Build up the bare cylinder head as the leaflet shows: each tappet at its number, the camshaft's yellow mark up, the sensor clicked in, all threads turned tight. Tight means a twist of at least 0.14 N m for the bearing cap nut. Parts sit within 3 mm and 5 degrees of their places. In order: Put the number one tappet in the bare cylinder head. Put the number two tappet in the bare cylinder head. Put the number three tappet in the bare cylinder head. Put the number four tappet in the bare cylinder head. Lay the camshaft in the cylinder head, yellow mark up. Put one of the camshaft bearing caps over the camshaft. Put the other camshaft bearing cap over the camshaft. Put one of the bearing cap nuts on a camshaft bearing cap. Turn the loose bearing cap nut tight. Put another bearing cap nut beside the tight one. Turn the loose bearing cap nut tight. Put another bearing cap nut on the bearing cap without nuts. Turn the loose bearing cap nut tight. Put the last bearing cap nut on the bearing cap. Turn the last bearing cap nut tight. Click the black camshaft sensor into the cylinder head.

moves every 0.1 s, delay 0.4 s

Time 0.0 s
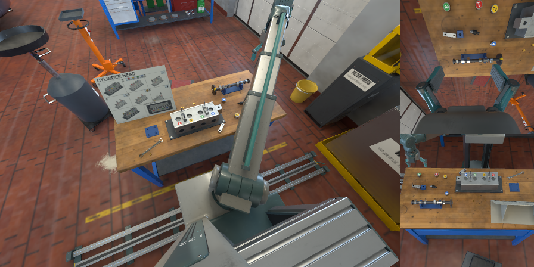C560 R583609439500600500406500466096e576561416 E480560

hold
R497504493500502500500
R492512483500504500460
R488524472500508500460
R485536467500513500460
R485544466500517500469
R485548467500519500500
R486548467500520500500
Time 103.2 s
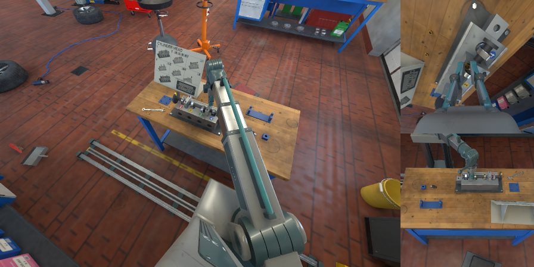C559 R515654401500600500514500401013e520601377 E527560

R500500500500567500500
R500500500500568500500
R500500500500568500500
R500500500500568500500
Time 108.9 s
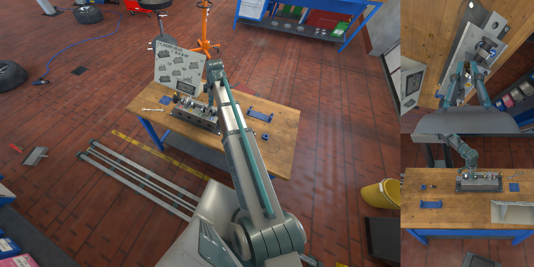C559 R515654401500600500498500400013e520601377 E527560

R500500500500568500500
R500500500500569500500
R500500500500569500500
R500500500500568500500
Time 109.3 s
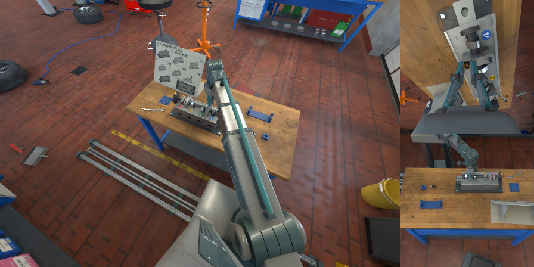C559 R515654401500600500426500432012e520601377 E527560

R500500500500568500500
R500500500500568500500
R500500500500569500500
R500500500500568500500
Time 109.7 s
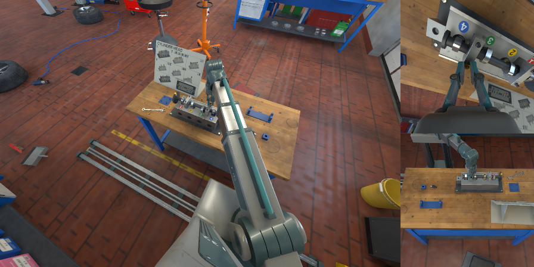C559 R515654401500600500400500509012e520601377 E527560

R500500500500568501500
R500500500500568500500
R500500500500569500500
R500500500500569500500
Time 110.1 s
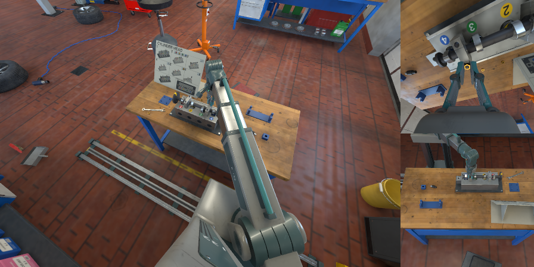C559 R515654401500600500439500579012e520601377 E527560

R500500500500569500500
R500500500500564500500
R500500500500545500500
R500500500500523500500
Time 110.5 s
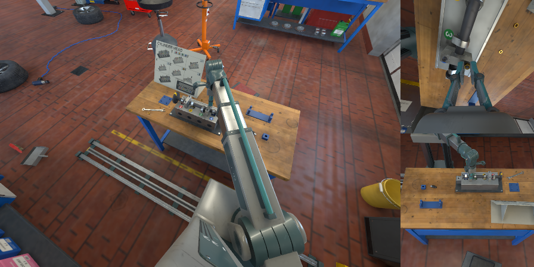C559 R515654401500600500518500598012e520601377 E527560

hold
hold
hold
R500500500500500500510
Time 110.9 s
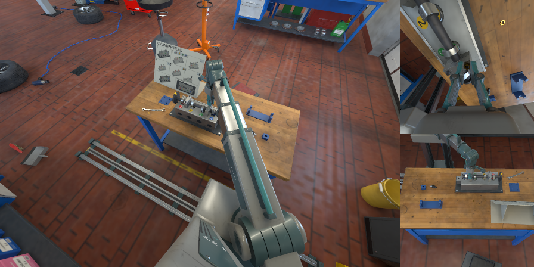C559 R515654401500600500576500565012e520601377 E527560

R500500500500500500509
hold
hold
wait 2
R500500500500496500500
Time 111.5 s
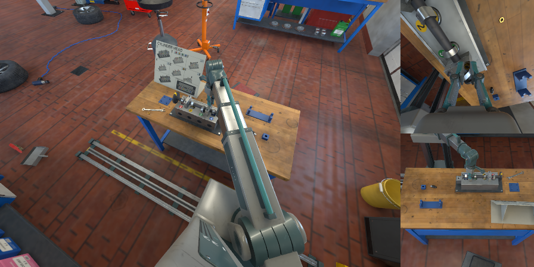C559 R515654401500600500578500563013e520601377 E527560

R500500500500477500500
R500500500500455500500
R500500500500439500500
R500500500500433500500
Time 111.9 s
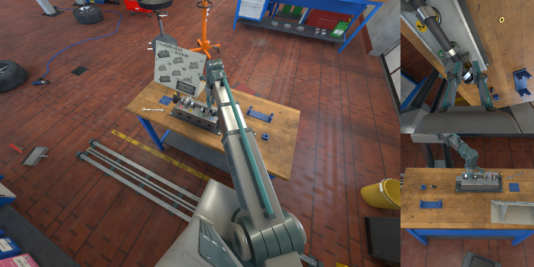C559 R515654401500600500578500563022e520601377 E527560

R500500500500431500500
R500500500500431500500
R500500500500431500500
R500500500500431500500
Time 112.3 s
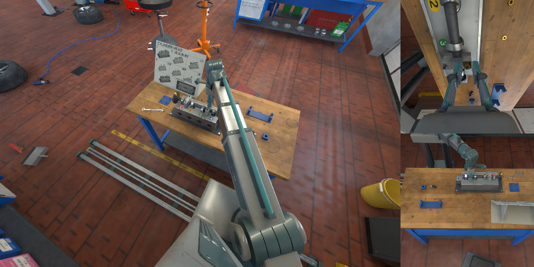C559 R515654401500600500535500594022e520601377 E527560

R500500500500431500500
R500500500500431500500
R500500500500431500500
R500500500500431500500
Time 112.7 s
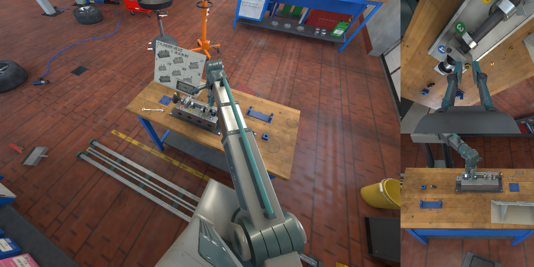C559 R515655401500600500454500589022e520601377 E527560

R500500500500431500500
R500500500500431500500
R500500500500431500500
R500500500500431500500
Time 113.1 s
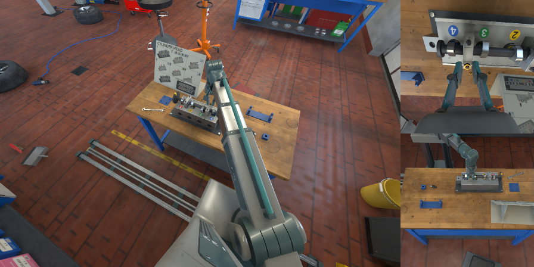C559 R515655401500600500403500525022e520601377 E527560

R500500500500431500500
R500500500500431500500
R500500500500431500500
R500500500500435500485
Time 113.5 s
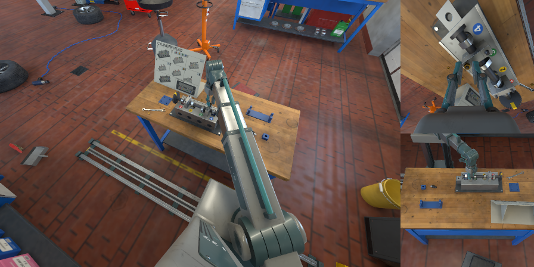C559 R515655401500600500417500445022e520601377 E527560

R500500500500455500500
R500500500500477500500
R500500500500495500500
R500500500500506500500
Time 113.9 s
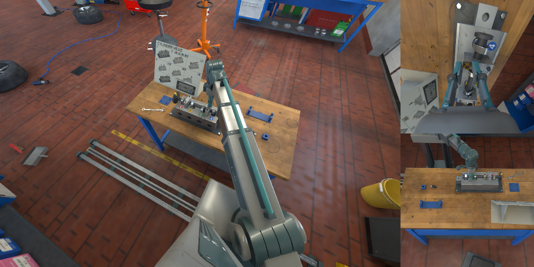C559 R515655401500600500485500401022e520601377 E527560

R500500500500526500500
R500500500500547500500
R500500500500562500500
R500500500500567500500
